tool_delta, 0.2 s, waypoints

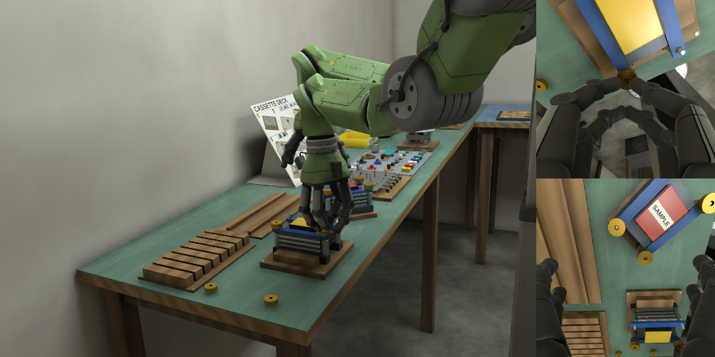R 98 314 1166, 0 100 0, 86 0 -50, 126, tips 18 -80 143, 18 80 143, -18 80 143, -18 -80 143. L 97 364 876, 5 100 -8, 87 0 50, 8, tips 18 12 145, 18 -13 146, -18 -5 145, -18 5 145. Base. Camera 464, -2 28 96, 100 7 0

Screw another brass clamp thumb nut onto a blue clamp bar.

R500500500500500500500t500500500i500500500m500499500r500500501 L502491502506499560492t500478488i500533480m500531479r500469479 B500500500
